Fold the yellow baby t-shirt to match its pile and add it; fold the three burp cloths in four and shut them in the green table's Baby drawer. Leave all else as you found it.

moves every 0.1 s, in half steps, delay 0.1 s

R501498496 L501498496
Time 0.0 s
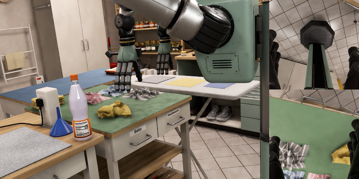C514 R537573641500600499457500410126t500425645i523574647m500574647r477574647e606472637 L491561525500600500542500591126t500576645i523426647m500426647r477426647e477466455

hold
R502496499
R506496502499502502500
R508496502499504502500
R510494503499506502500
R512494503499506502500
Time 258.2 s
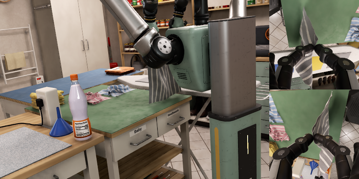C514 R550541679471596507572526435000t500490645i523584642m500507647r477584642e646479672 L515540639490596527428474564000t500510646i523415641m500492648r477416642e472467563

hold
hold
hold
hold
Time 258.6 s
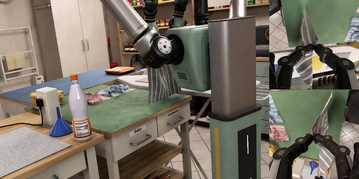C514 R550541679471596507572526435000t500490645i523584642m500507647r477584642e646479672 L515540639490596527428474564000t500510646i523415641m500492648r477416642e472467563

hold
hold
hold
hold
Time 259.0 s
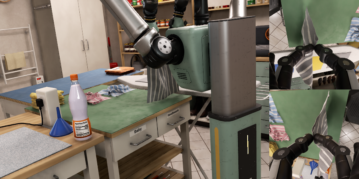C514 R550541679471596507572526435000t500490645i523584642m500507647r477584642e646479672 L515540639490596527428474564000t500510646i523415641m500492648r477416642e472467563

hold
hold
hold
R503498497 L498500491
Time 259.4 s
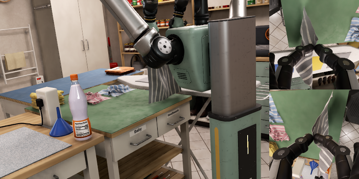C514 R550541679471596507572526435000t500490645i523584642m500507647r477584642e646479672 L515540639490596527428474564000t500510646i523415641m500492648r477416642e472467563

R504498495 L496500486
R504498493 L493498481
R504498493 L490498478502500501500
R506498495500498500500 L490498478
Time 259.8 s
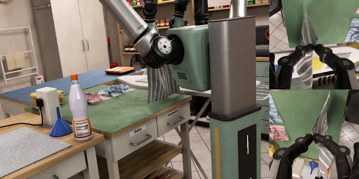C514 R550541678471596507572526435000t500490645i523584642m500507647r477584642e646479672 L514541637490596527428474564000t500510646i523415641m500492648r477416642e471467561

R506498495 L492498479
L494498484
R503498497 L497498489
hold
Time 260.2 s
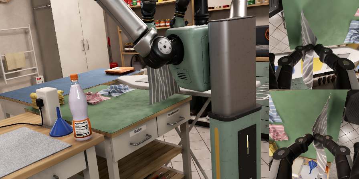C514 R551540678471596507572526436000t500490645i523584642m500507647r477584642e647480672 L512540634490595528428474564000t500510646i523415641m500492648r477416642e469468557

hold
hold
hold
hold
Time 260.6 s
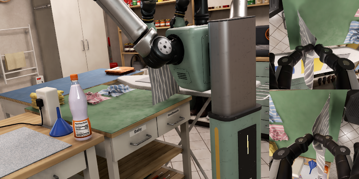C514 R551540678471596507572526436000t500490645i523584642m500507647r477584642e647480672 L511540633490596528428474564000t500510646i523415641m500492648r477416642e469469557

hold
hold
hold
hold
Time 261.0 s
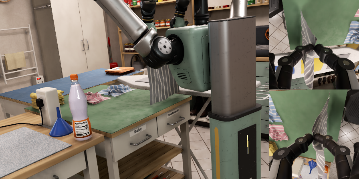C514 R551540678471596506572526436000t500490645i523584642m500507647r477584642e647480672 L511540633490596528428474564000t500510646i523415641m500492648r477416642e469469557

hold
hold
hold
hold
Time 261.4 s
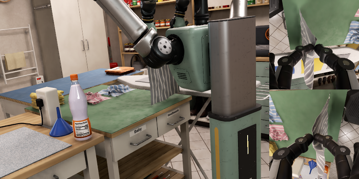C514 R551540678471596506572526436000t500490645i523584642m500507647r477584642e647480672 L511540633490596528428474564000t500510646i523415641m500492648r477416642e469469557

hold
hold
hold
hold
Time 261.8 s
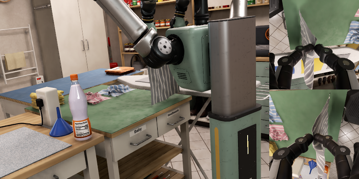C514 R551540678471596506572526436000t500490645i523584642m500507647r477584642e647480672 L511540633490596528428474564000t500510646i523415641m500492648r477416642e469469557

hold
hold
hold
hold
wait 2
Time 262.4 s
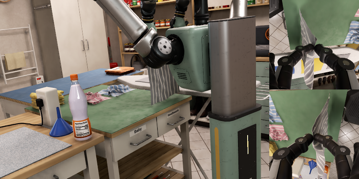C514 R551540678471596506572526436000t500490645i523584642m500507647r477584642e647480672 L511540633490596528428474564000t500510646i523415641m500492648r477416642e469469557

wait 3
R496510499 L495510496
R494522500 L490522497
R488532505 L485532502
R484536512 L481536509e486514511
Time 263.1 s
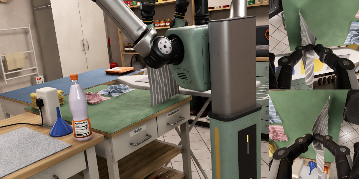C514 R550544678471596507572526436000t500490645i523584642m500507647r477584642e646481674 L510544633490595528428474564000t500510646i523415641m500492648r477416642e466470558

R480536517 L479536515e487514515
R478534519 L476534518e486516519
R473532521 L475532520e484516518
R471530523 L473530521e486516519
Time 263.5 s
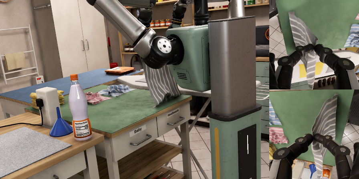C514 R545552683472596506572526436000t500490645i523584642m500507647r477584642e641483678 L505552637490596527428474564000t500510646i523415641m500492648r477416642e464474562

R472530523 L472530523e486518519
R475530522 L472530523500500500500e486518519
R475528522 L475528522
R475530522 L475528522
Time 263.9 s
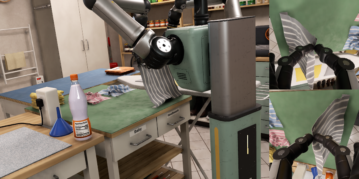C514 R539559688472596506572526436000t500490645i523584642m500507647r477584642e634485681 L498559643490596527428474564000t500510646i523415641m500492648r477416642e461477566

R472530523 L472530523
R472528523 L472530523
R472528523e464504508 L472528523
R472526523e465504506 L472526523
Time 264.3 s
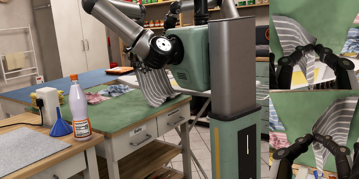C514 R534565693472596506572526436000t500490645i523584642m500507647r477584642e629487683 L493565647490596527428474564000t500510646i523415641m500492648r477416642e459481569

R472526523e464512510 L472526523
R472526523 L472526523
R472524525 L472526525
R472524525 L472524525
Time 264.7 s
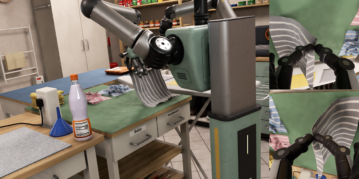C514 R526572699472596506572526436000t500490645i523584642m500507647r477584642e620490686 L486572654490596527428474564000t500510646i523415641m500492648r477416642e456486573

R472524525 L472524525
R471524527 L472522525e496514515
R471522527 L472522525e497512516
R470522525 L471522527e496516520
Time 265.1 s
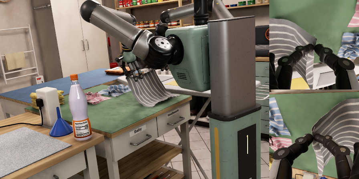C514 R520577705472596506572526436000t500490645i523584642m500507647r477584642e614492687 L480577659490596527428474564000t500510646i523415641m500492648r477416642e455488576

R469520527 L469522527e494518519
R469520527 L469520527e495518517
R472518523 L472518523e497516518
R475516520 L477516521e497514516
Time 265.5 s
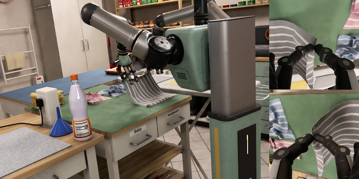C514 R512583712472596506572526436000t500490645i523584642m500507647r477584642e604496688 L472583666490596527428474564000t500510646i523415641m500492648r477416642e454492580

R483512516 L483512516e500512515
R488506511 L488508511
R494502505 L494502505
L500498500
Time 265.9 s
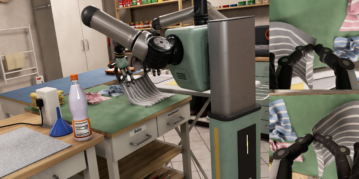C514 R509585715472596506572526436000t500490645i523584642m500507647r477584642e601498688 L468586669490596527428474564000t500510646i523415641m500492648r477416642e454494582

hold
hold
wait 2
R502498501 L502498501
hold
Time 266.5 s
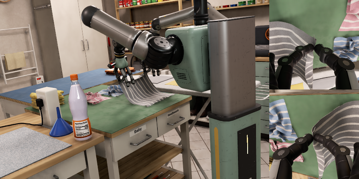C514 R508586715471596507572526436000t500490645i523584642m500507647r477584642e600498688 L468586670490596527428474564000t500510646i523415641m500492648r477416642e454494582

hold
R502498499501502498500
hold
R501498498500500500500
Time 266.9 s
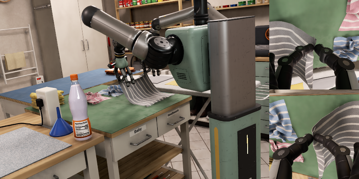C514 R509586716472596507572526436000t500490645i523584642m500507647r477584642e600498688 L468586670490596527428474564000t500510646i523415641m500492648r477416642e454494583

R500498500 L499498502
R494500505 L494500507501500498500
R488500511 L488500511
R481500515 L481500515
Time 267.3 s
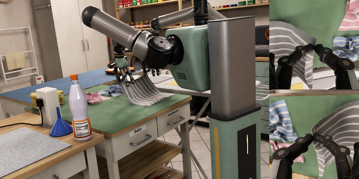C514 R508586716472596507572526436000t500490645i523584642m500507647r477584642e599499688 L467586671490596527428474564000t500510646i523415641m500492648r477416642e454494583

R480498517 L479500517
R483498516 L481500515502502501500
R486498513 L486498513
R489498509 L491498510
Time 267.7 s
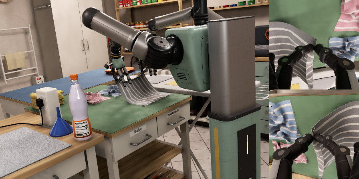C514 R503586720472596507572525436000t500490645i523584642m500507647r477584642e594500687 L463586675491596528428474564000t500510646i523415641m500492648r477416642e454496585

R494498505 L496498505
L499498502
hold
R502498499
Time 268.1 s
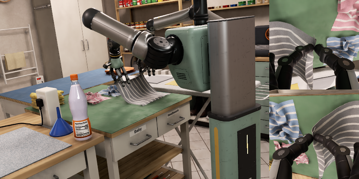C514 R502586722472596507572526436000t500490645i523584642m500507647r477584642e591501686 L461586676491596528428474565000t500510646i523415641m500492648r477416642e454496585

hold
R506490495 L506490493
R512478489 L512478489
R520462483 L520462483498498499500
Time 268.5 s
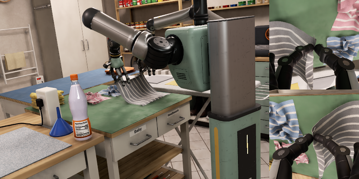C514 R502584721472596507572526436000t500490645i523584642m500507647r477584642e593499686 L462584675491596528428474565000t500510646i523415641m500492648r477416642e454495584

R528448475498500499500 L526446474
R531440472 L531440472498500499500e514466481
R534442470499500498500 L532442470499500498500
R532444470 L534444470497500497500i500501501
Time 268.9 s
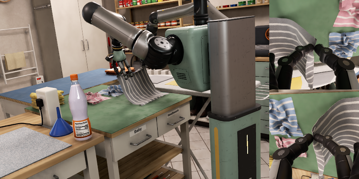C514 R509572715472596506572525436000t500490645i523584642m500507647r477584642e600492684 L468572670492596527428475564000t500510646i523415641m500492648r477416642e457488579

R534446470497500497500 L532446470
R534448468e527468485 L534446470498500499500
R537446467m500490495e530468484 L537446467496500499500
R537446465499498498500m500490496e528472483 L537446465497500497500
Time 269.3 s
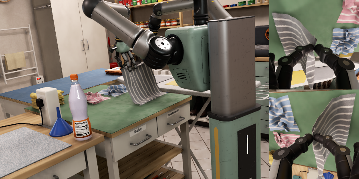C514 R515562710474596505573523435000t500490645i523584642m500507647r477584642e606487682 L474562664492596526427477565000t500510646i523416642m500492648r477416642e458484575

R539444466497498497500e526472483 L539444466
R537446465497500497500 L537444465497500497500
R540444464497500497500 L537446465e529462477
R542450462497500497500 L540452464497500497500e533460472
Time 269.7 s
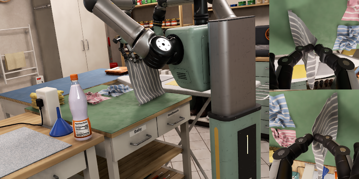C514 R523550703475597503573521435000t500490645i523584642m500507647r477584642e614480678 L483550657495597524427480565000t500509646i523416642m500492648r477416642e461478570

R543456460497500497500t500507497m500489495 L543454460i500501500r500501500e526470474
R543464460m500490496 L545464461497500497500
R543474460497500497500 L543474460
R545482459497500495500t500506498e534486483 L543482458497500497500i500499499r500499499
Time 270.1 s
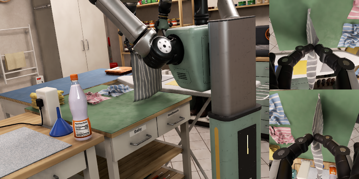C514 R532541694476597502573519435000t500490645i523584642m500507647r477584642e622476675 L492541649496597522426482565000t500509646i523417643m500492648r477417643e466471563

R548486456497500495500e539480474 L548486456495500496500
R551486452495500496500e542484477 L551486452495500496500i500499500
R554486449495500496500 L554488449497500495500
R554490451495500494500t500507497m500489495 L554490451497500495500
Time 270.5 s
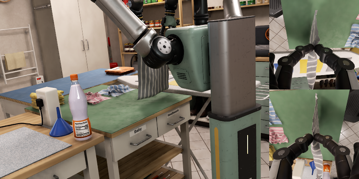C514 R543538685479598499574515434000t500490646i523584642m500507648r477584642e632473670 L503538639498598519426486566000t500509646i523416642m500492648r477416642e468470559

R552494450495500494500m500490495 L552492450495500494500
R551496452495500494500t500508497i500499501m500488495r500499500 L551494452495500494500t500492497i500502501m500512495r500501501e506496487
R553496453t500507497m500489495 L551496452495500496500t500493497e503498490
R554500449497498497500t500508496i500497501m500487494r500498501 L554500449495500496500m500511495e496504501
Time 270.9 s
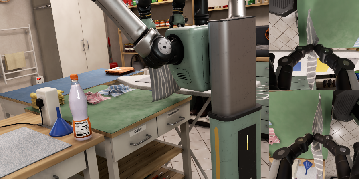C514 R556537673483598496574510434000t500490646i523584642m500507648r477583642e645474667 L516537627502599517425490566000t500509646i523417643m500492648r477417642e468469555

R560506444497500495500t500507497i500498501m500489495 L560508444e491506502
R557514448497500495500t500508496i500498501m500487494r500498501 L557516448497500497500e494504500
R549522454495500496500t500509496i500498501m500486493r500497501 L549522454495500494500t500492496i500501500m500513494r500501501
R535530466t500510496i500497501m500484493r500496502 L535530466t500491496i500503501m500515493r500503501
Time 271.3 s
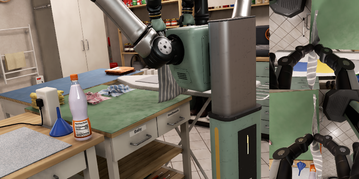C514 R569540662485599494574507434000t500490645i523581644m500507647r477581644e655479666 L528540616504599515425494566000t500509646i523418643m500492648r477417643e467470555

R518538480t500511495i500497501m500483491 L518538480t500490495i500503501m500516492r500504502
R507540492t500508497i500498501m500488495r500498501 L509540490t500491496i500503502m500515493
R503536497t500506498i500501500m500490496r500501500 L504536495t500493497i500501501m500511495
R501526496i500503499r500503499 L501526496i500499499r500498499
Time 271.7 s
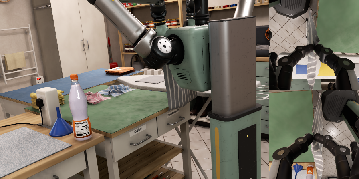C514 R571548660486599493574506434000t500490645i523579645m500507647r477579645e658483670 L531548614505599514425495566000t500509646i523420645m500493648r477421645e465472559

Ri500504498r500504498 Li500497498r500497498
R501500496r500503498 Li500496498r500496498
Ri500503498
Rr500502499 Lr500498499
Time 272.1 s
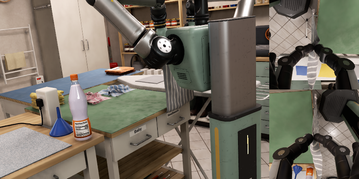C514 R572550660486599493575506434000t500490646i523583643m500507648r477583643e658484670 L531550614505599514425495566000t500509646i523417643m500492648r477417643e464473559

hold
L501500498i500499500
hold
Lr500499500
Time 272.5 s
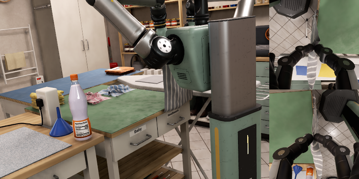C514 R571550660486599493574506434000t500490646i523584642m500507648r477584642e658484670 L531550614505599514425495566000t500509646i523415642m500492648r477417642e464473559

Li500500499
Li500499499
L499500498i500500499
hold
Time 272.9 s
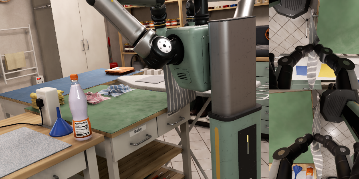C514 R571550660486599493575506434000t500490646i523584642m500507648r477584642e658484670 L531550614505599514425495566000t500509646i523415642m500492648r477415642e464473559

R499500496
hold
hold
R501498498
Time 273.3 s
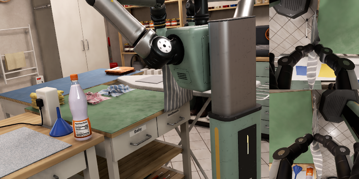C514 R571550659486599493575506434000t500490646i523584642m500507648r477584642e658484670 L531550614505599514425495566000t500509646i523416641m500492648r477415642e464473559

hold
hold
R492498506 L490500505
R481500515 L479500515
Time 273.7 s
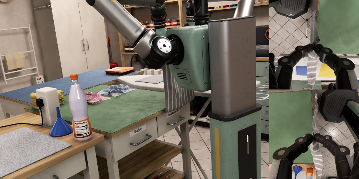C514 R571550660486599493575506434000t500490646i523584642m500507648r477584642e658484670 L531550614505599514425495566000t500509646i523416641m500492648r477415642e464473559

R469504527502500501500 L468502524501502502500e496502499
R461504533504500501500 L461504533503502503500e498502499
R459506532504500501500 L461506534503500503500
R461506533503500503500 L461508533503500503500
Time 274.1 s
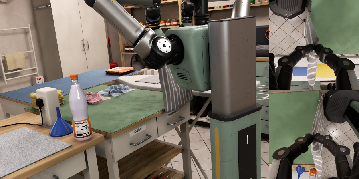C514 R563551667485599494574507434000t500490646i523584642m500507648r477584642e650482673 L522551622504599515426493566000t500509646i523416641m500492648r477416642e463474560

R461508533503500503500 L464510531505500504500
R464510531503500503500 L463510533
R464510531503500503500 L463512533503500503500i500500501
R464512531503500503500 L464512531503500503500
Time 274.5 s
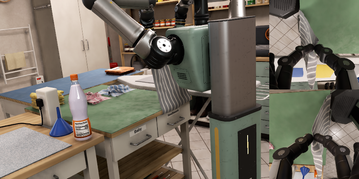C514 R555553674484599496574509434000t500490646i523584642m500507648r477584642e644481675 L515553628502599517426491566000t500509646i523416641m500492648r477416642e461476561

R464516531505500504500e468498509 L464516529505500506500e497504510
R464518531505500504500e468500509 L464518529e497506512
R466520530503500505500t500507497m500489495e469506514 L466520530505500504500e494510515
R464524529503500505500m500490495 L466524530505500504500e491514516
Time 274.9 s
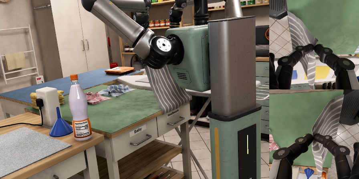C514 R546558682481598498574513434000t500490646i523584642m500506648r477584642e635482678 L505558636499598519426487566000t500509646i523416642m500492648r477416642e459478564

R466526532505500504500 L466528530503500503500e493514519
R466528530505500504500 L466528530503500503500i500500499
R467528528503500505500m500490496 L466526530505500504500
R467526528503500505500 L467526528505500506500
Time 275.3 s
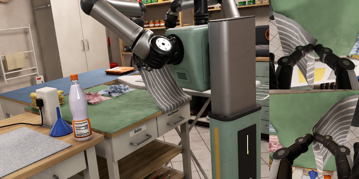C514 R538564689479598500574516435000t500490645i523584642m500507647r477584642e629484681 L497565643497598522427483566000t500509646i523416642m500492648r477416642e457482568

R466526530503500503500 L467526528
R467526528503500503500 L469528528503500503500
R467526528505500504500 L469528528503500503500
R469528528 L467528528503500503500
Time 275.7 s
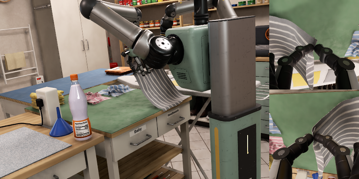C514 R530571696477597503574519435000t500490645i523584642m500507647r477584642e621487684 L490571650495597523427480565000t500509646i523416641m500492648r477416642e455486572

R469530528503500503500 L469528528503500503500
R467530528503500505500 L469530528503500503500e497516518
R467528528503502505500e467516507 L467528528503500503500e497514518
R469524528 L466524530503500503500e495516517
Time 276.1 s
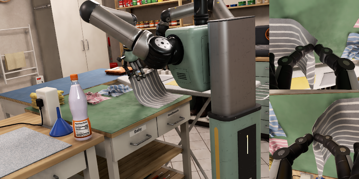C514 R523578703475597504573522435000t500490645i523584642m500507647r477584642e614491686 L482578657493597525427478565000t500509646i523416641m500492648r477416642e454489575

R466520530503500503500 L466522530503500503500
R466522532 L466522530
R464518531503500503500 L466518532504500501500
R464516531 L463516533
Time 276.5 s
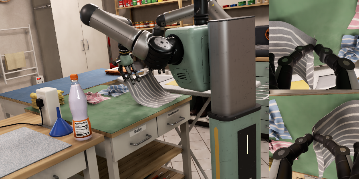C514 R516582709474596505573524436000t500490645i523584642m500507647r477584642e608493687 L475582663492596526428476565000t500509646i523416641m500492648r477416642e454492578

R466514530 L466514530501500502500
R472512525 L472510525
R478508519 L478508519
R486502513501500502500 L485504515
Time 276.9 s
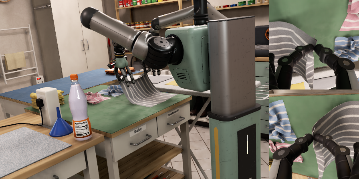C514 R508586716473596506573524436000t500490645i523584642m500507647r477584642e600497687 L468586670491596527428475565000t500509646i523416641m500492648r477416642e453495582

R492500506 L494500507
L500498500502500501500
hold
hold
